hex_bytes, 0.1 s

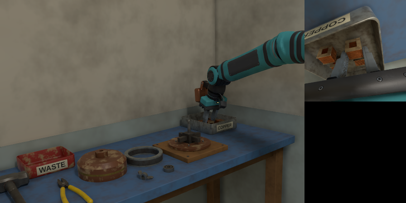R 238 361 1381, -16 94 31, -89 0 -45, 32. Base. Camera 405, -1 19 98, 100 4 0

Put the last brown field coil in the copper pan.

80280080A800800800FF7800800800
